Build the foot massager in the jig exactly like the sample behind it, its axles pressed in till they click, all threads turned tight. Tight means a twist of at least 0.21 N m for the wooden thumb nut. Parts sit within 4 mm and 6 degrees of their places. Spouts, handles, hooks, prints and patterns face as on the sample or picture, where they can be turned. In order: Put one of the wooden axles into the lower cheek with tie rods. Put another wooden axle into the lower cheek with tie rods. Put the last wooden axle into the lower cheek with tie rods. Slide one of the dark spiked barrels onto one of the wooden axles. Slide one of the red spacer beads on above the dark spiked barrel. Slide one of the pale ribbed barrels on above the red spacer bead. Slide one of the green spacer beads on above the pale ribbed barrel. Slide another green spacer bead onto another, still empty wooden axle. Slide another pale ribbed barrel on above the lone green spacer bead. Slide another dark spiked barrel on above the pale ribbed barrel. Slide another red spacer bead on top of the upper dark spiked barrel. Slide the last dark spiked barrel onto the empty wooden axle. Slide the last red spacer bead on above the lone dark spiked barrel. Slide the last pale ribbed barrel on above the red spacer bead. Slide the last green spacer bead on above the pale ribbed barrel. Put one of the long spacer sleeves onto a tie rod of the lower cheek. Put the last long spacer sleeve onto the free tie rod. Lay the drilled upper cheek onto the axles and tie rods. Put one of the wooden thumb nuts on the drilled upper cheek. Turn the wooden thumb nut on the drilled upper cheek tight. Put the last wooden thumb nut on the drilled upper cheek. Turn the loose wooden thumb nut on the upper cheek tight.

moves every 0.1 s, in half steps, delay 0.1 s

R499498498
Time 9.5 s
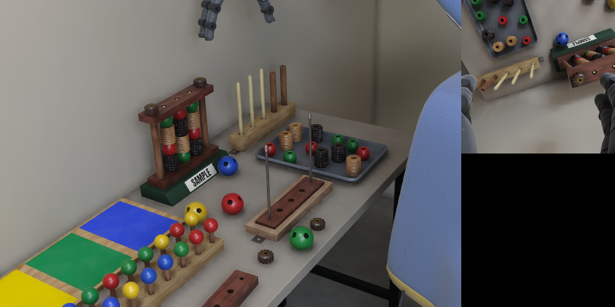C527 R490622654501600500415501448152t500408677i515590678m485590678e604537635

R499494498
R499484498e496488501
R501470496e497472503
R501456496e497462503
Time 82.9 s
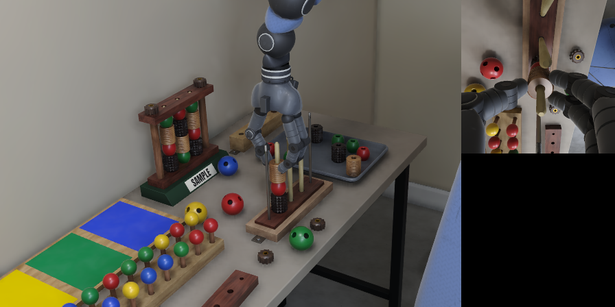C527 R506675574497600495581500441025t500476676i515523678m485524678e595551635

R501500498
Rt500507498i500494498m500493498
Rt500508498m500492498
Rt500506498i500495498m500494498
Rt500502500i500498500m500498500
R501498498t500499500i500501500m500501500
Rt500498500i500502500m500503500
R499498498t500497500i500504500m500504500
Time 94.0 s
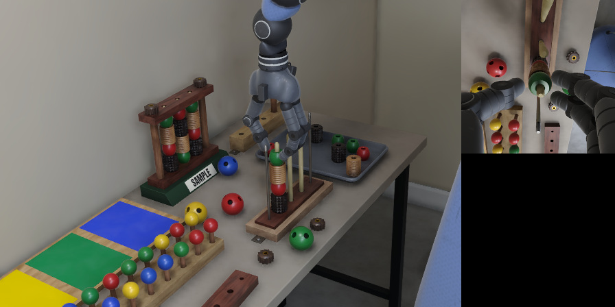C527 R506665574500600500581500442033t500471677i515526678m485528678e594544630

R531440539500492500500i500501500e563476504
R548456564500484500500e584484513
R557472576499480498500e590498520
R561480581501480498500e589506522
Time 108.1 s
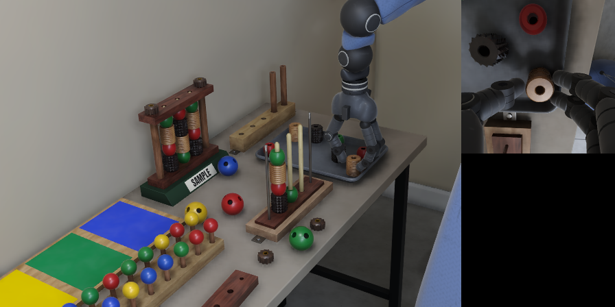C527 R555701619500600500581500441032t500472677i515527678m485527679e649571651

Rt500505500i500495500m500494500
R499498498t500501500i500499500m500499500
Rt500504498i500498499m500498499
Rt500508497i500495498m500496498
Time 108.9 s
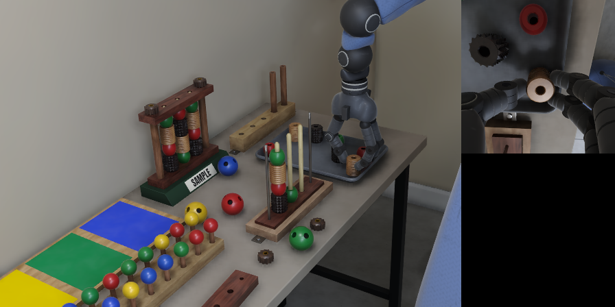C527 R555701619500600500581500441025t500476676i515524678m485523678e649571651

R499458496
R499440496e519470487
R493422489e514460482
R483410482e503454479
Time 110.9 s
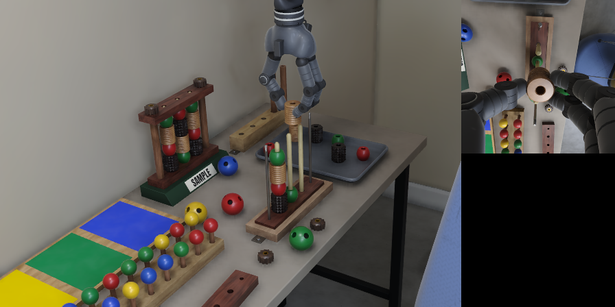C527 R515648585501600500581500441025t500476676i515524678m485523678e613533628

R491506490
hold
hold
hold
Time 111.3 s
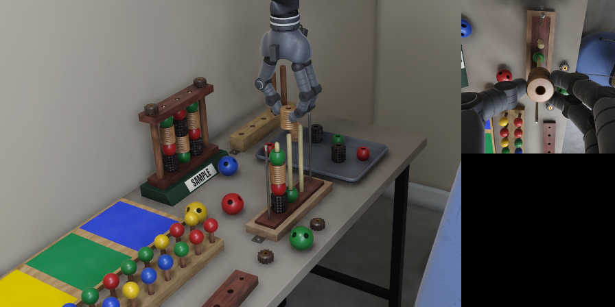C527 R513649584500600500581500441025t500476676i515524678m485523678e610534628

R499508498500498500500
R498518499
R498526499
R499530498
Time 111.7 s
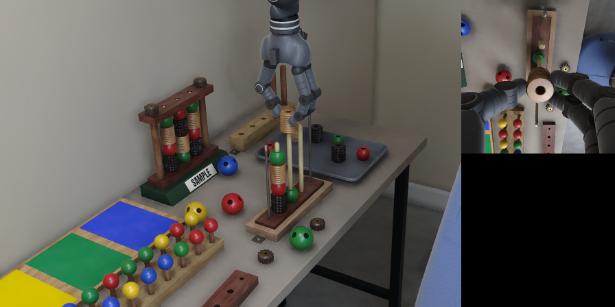C527 R513652584500600500581500441025t500476676i515524678m485523678e609536629

R501538498e488520511
R501550498e485524514
R499566498e478536520
R499580498e473546524
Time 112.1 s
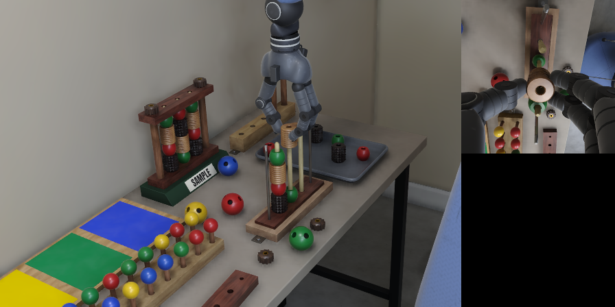C527 R513662584500600500581500442025t500476676i515524678m485523678e606539631

R499582498e471548524
R501576498e473548524
R501564498e478542518
R501552498e483534515
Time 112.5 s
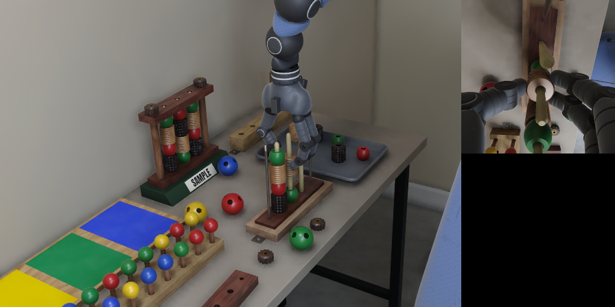C527 R513680584501600500581499441025t500476676i515524678m485523678e599549635

R499534498
R499520498
R499510498
hold
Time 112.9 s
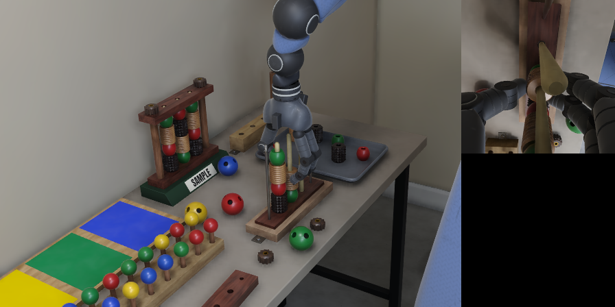C527 R513687584500600500581500442025t500476676i515524678m485523678e596554637

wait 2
R499496498t500504499i500496499m500496499
Rt500499500i500499500m500499500
R499494498t500499500i500501500m500502500
Rt500498500i500503500m500503500
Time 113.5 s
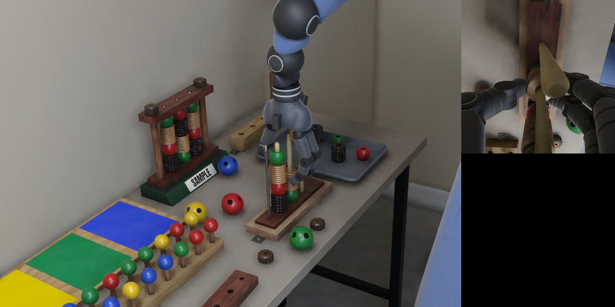C527 R513687584500600500581500442027t500475676i515524678m485523678e596554637

Rt500497500i500504500m500504500
R499494498t500494500i500507500m500507500
R501484498t500494500i500505500
R501472498
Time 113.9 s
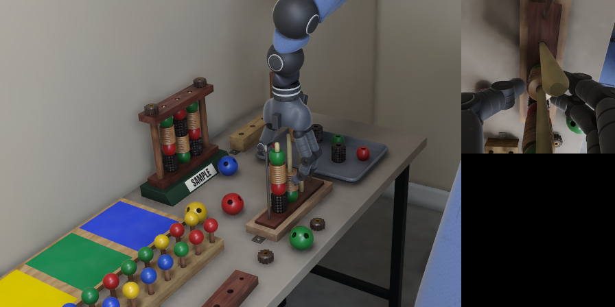C527 R513687584500600500581500442035t500471676i515529678m485528678e596554637

R501450496
R499430496e527464487
R499412498e532454481
R502400499e540450479
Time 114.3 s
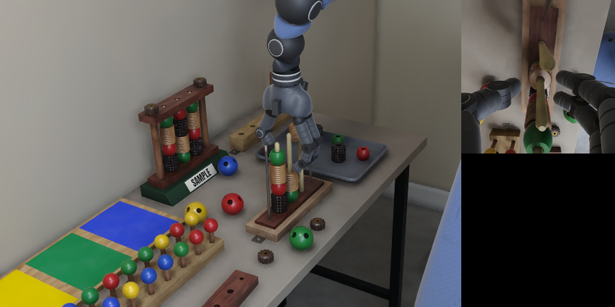C527 R513677584500600500581500442043t500467676i515532678m485532678e600548635

R509398510500502500500e551454482
R522408527e561464488
R537436552499504498500e573484503
R548462574499506498500e581502516
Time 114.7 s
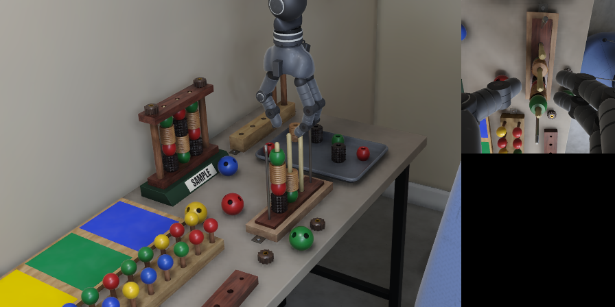C527 R515656587500600500581500441043t500467676i515532678m485532678e612538631

R555482585500506500500e584514521
R557492584502506499500e580518520
R553514577502506499500e566528522
R548534572502506499500e554536525
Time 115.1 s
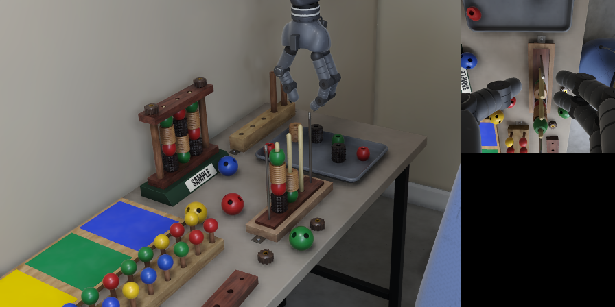C527 R527651605500600499578500437043t500467676i515532678m485532678e630540635

R544558565502506499500
R540572558502506499500
R538578556502506499500
R535576555502508499500e527550526
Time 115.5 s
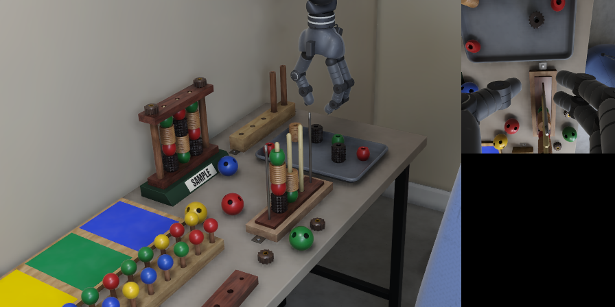C527 R537663620500600499575500434043t500467676i515532678m485532678e641549641

R537574552502508499500e526548522
R533568547502506499500e526548522
R527564540502506499500e524546521
R523558533e517540518
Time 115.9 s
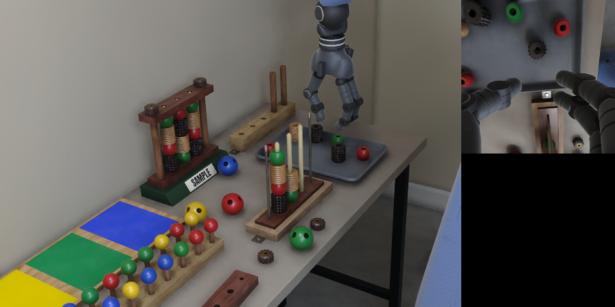C527 R544680632500600499572499430043t500467676i515532678m485532678e647560646

R516548523502502501500e512534513
R510540514502502501500
R505528505
R502518499
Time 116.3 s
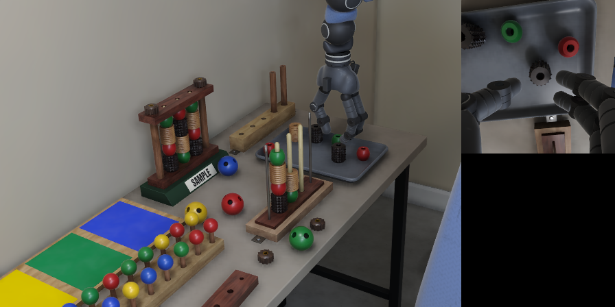C527 R548691638500600500570500429043t500467676i515532678m485532678e649566649

hold
R499500498
hold
hold
R501506496
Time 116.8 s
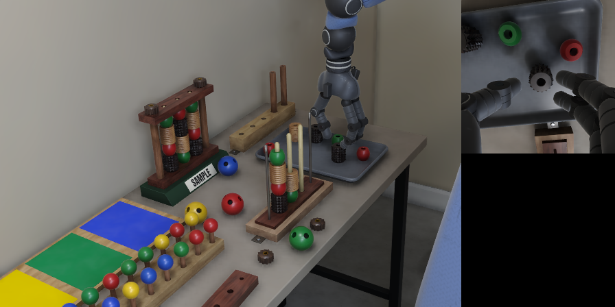C527 R548694638500600500570500428043t500467676i515532678m485532678e649568650

R503518495e503530512
R503522497e506540515
R503522497e504538514
R501516498e500526508
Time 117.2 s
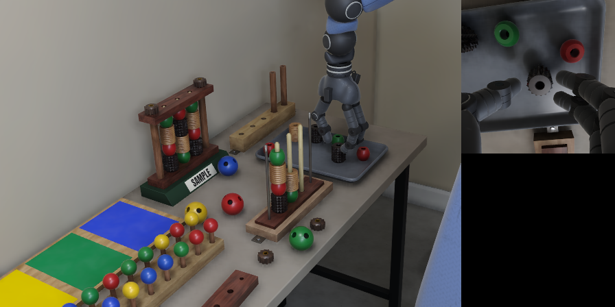C527 R549698638500600500570500428043t500467676i515532678m485532678e649572652

R499508496
R499504496
hold
R501498498
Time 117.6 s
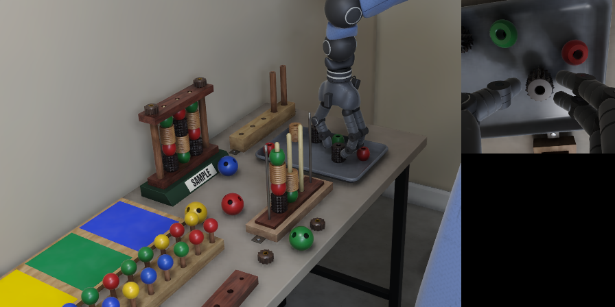C527 R549701638500600500570500429043t500467676i515532678m485532678e649575653

hold
Rt500504500i500496500m500496500
Ri500495500m500495500
Rt500505500m500495500
Rt500504500i500495500m500495500
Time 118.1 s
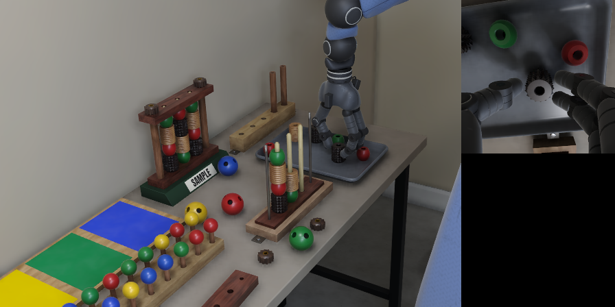C527 R549701638500600500570500428037t500470676i515529678m485529678e649575653

Rt500504500i500495500m500495500
Rt500504500i500495500m500495500
Rt500499500i500499500m500499500
Rt500503499i500498499m500498499
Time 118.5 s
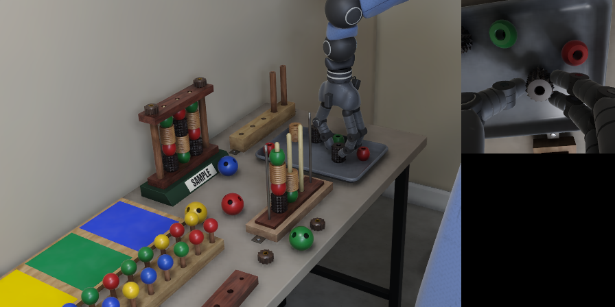C527 R549701638500600500570500428029t500473677i515524678m485525678e649575653

Rt500507497i500496498m500495498
Rt500511497i500494498m500493498
R499494498i500494498
R499482498i500493498m500493498
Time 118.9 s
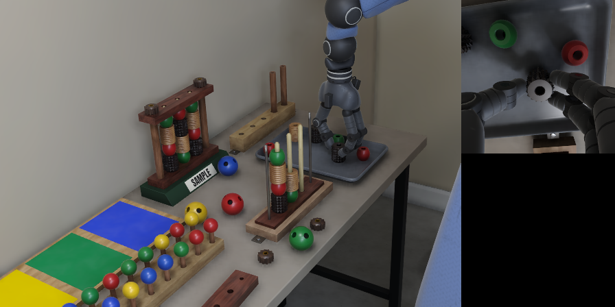C527 R549701638500600500570500429027t500475676i515524678m485524678e649575653

R499466496
R498444494
R495426489
R488412476499498498500e498456484
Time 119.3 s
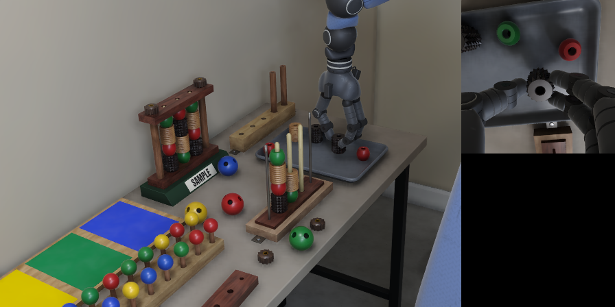C527 R549692637500600500570501428026t500475676i515524678m485524678e651573652

R476406463499496498500e482446480
R466406449499494498500e474446480
R464412443500494500500e470450479
R462414442500494500500e467450478
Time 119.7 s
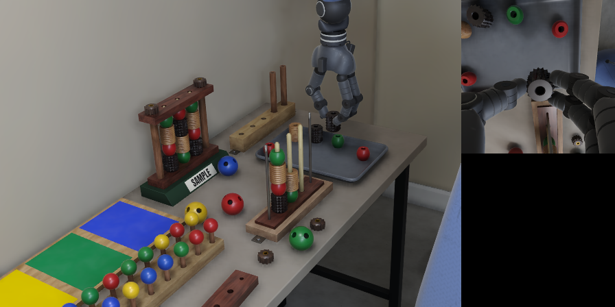C527 R543673629500600500572500431026t500475676i515524678m485524678e648562647

R463416439499492498500e464444472
R461416438499492498500e464424458
R458418435498494501500e465422453
R456428429498494501500e459442461
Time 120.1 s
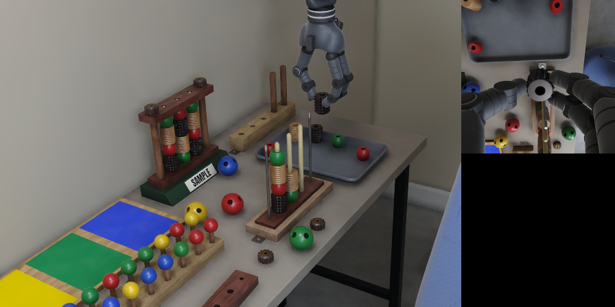C527 R535655616500600501576500435026t500475676i515524678m485524678e640547640

R453442423500494500500e449460472
R448468419500494500500e438474477
R445490417498494501500e431484481
R451504424498494501500e435494488
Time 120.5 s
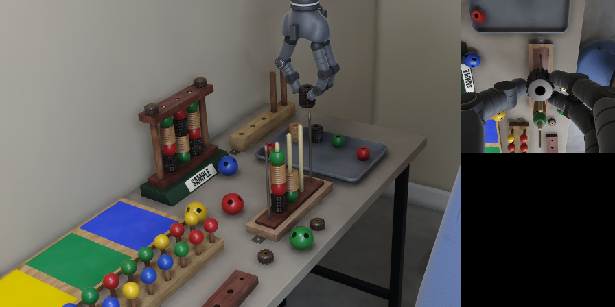C527 R524645599500600501578500438026t500475676i515524678m485524678e628535632

R460508434498496501500e442498491
R467512447498496501500
R475510459
R484510471
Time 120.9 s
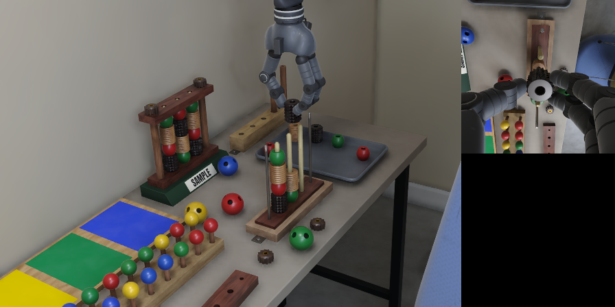C527 R515648587501600500581500441026t500475676i515524678m485524678e614533628

R491508482
R496504491
hold
hold
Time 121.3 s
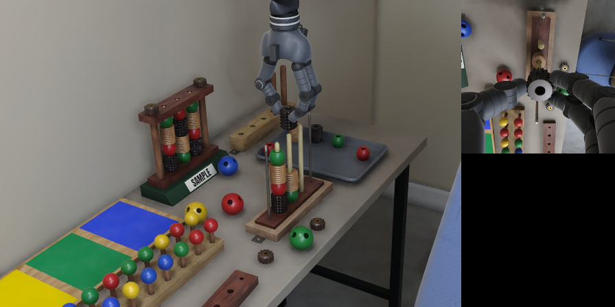C527 R513649584500600500581500441026t500475676i515524678m485524678e610534628

R501498496500498500500
hold
hold
R498506499
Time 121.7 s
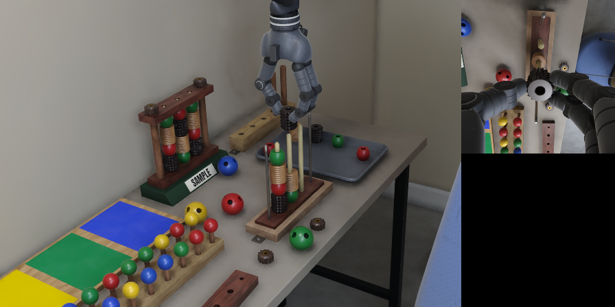C527 R513649584500600500581500441026t500475676i515524678m485524678e610534628

R498516499
R498524499
R499528498
R501538496e490518511
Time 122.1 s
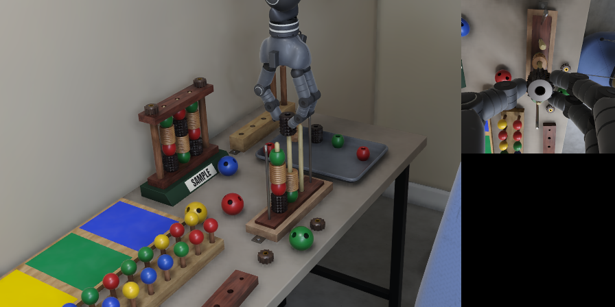C527 R513654584500600500581499441026t500475676i515524678m485524678e609536629

R501546496
R499556498
R499564498
R499562498
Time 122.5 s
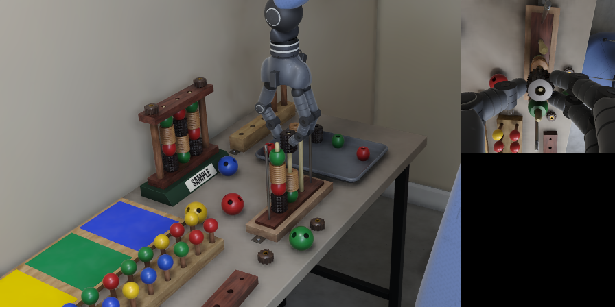C527 R513665584501600500581499442026t500475676i515524678m485524678e605541632

R499550498e483528515
R501534498e490518509
R501520496
R499508498
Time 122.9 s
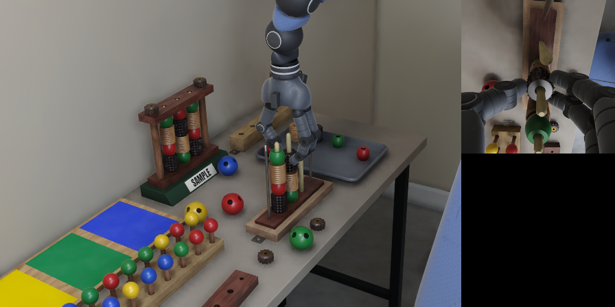C527 R513676584501600500581499441026t500475676i515524678m485524678e600547634

hold
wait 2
Rt500504499i500497499m500496499
R499496496t500501500i500499500m500499500
Rt500499500i500501500m500502500
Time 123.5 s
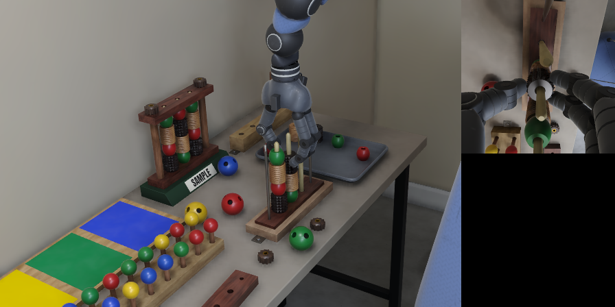C527 R513676584500600500581499442027t500475676i515524678m485524678e600548635

R501496498t500497500i500503500m500503500
R501496498t500496500i500504500m500504500
R499494498
R499482498i500501500
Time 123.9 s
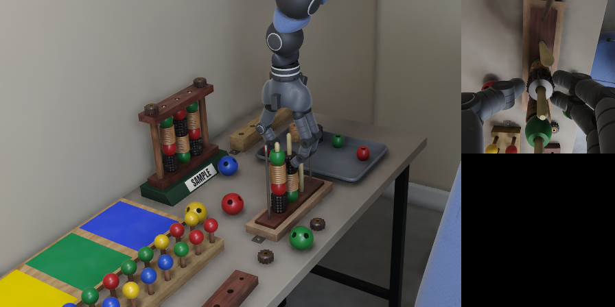C527 R513676584500600500581500442034t500471677i515528678m485528678e600548635

R499468496t500499500i500501500
R501444496t500499500
R504426499500502500500e531464484
R513418509500506500500
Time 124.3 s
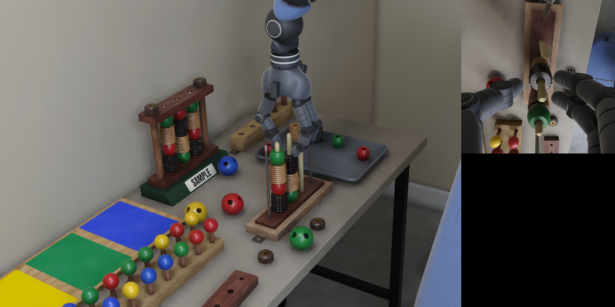C527 R513667584500600500581500441037t500470677i515529678m485529678e603545634

R522422519500514500500
R530444529500524500500
R536466536502532499500
R539480539501536498500e554502511
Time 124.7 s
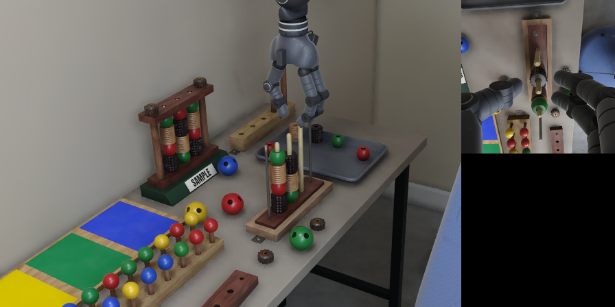C527 R518653589499600500572500431037t500469677i515529678m485529678e615538632

R544486540499538498500e557506512
R553490550500538500500e571516519
R563498560502536499500e580524522
R563508560501536498500e575530524
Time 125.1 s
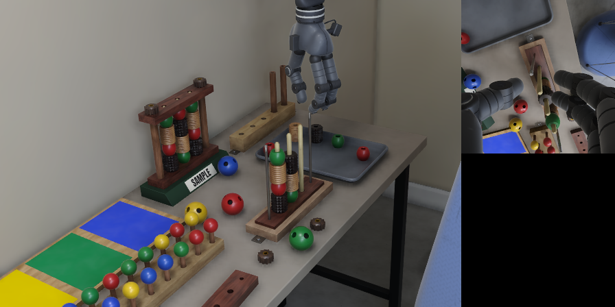C527 R529651600500600500550500413037t500469677i515529678m485529678e629540635

R554518554499538498500e562534523
R543530545502538499500e549536522
R539538537502538499500e543538522
R538542534501536498500e537540521
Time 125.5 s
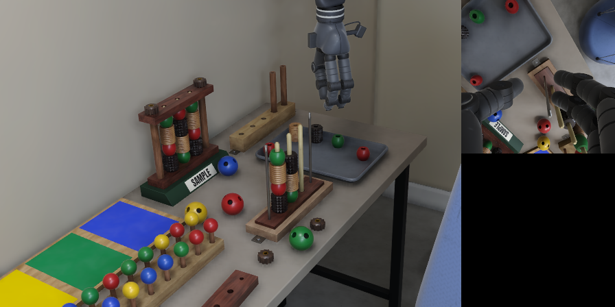C527 R539655611500600500527500404037t500469677i515529678m485529678e643547640

R535544532500538500500e536542519
R533546533500538500500
R533546533502538499500
R533546531502538499500
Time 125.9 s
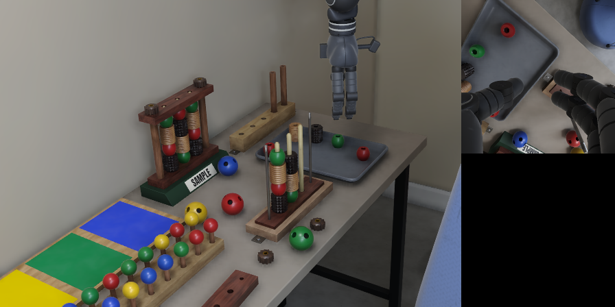C527 R548667620500600500495500400037t500469677i515529678m485529678e651555644

R533546531500538500500
R533546531500538500500e537540513
R533546531502538499500
R533546531502536499500
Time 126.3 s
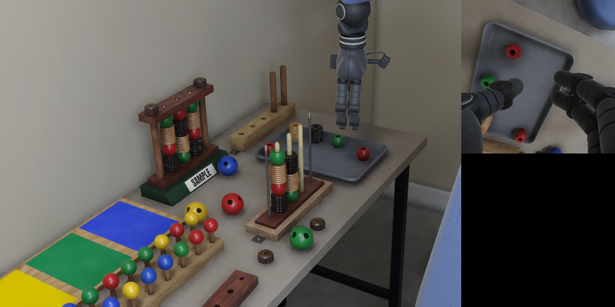C527 R555678627500600500467500406037t500469677i515529678m485529678e658564647

R533544531500536500500
R531546531500538500500
R530548527502536499500e529538509
R522546521502524499500e522530507
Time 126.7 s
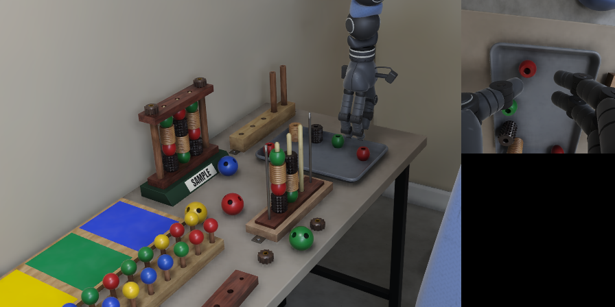C527 R562688634500600499442500419037t500469677i515529678m485529678e665573649

R516542514502514499500e514528507
R510532506e508522506
R502518501
R499508498
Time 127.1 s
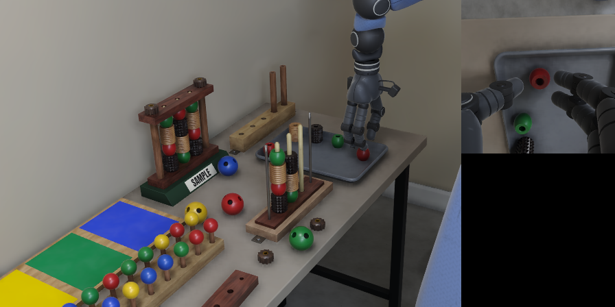C527 R566697637501600500434501425037t500469677i515529678m485529678e667578651

hold
hold
hold
R499508498
R498518499501500502500
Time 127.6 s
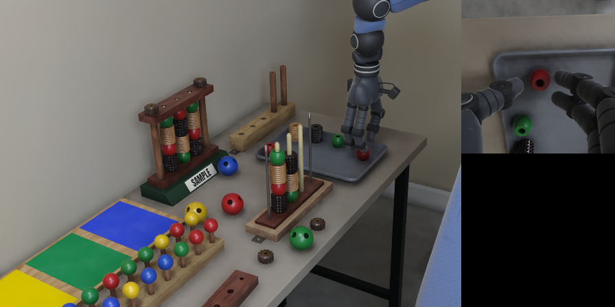C527 R566698637501600500434501424037t500469677i515529678m485529678e667578651

R498522499
R498522499
R499518496
R499510496500500500500
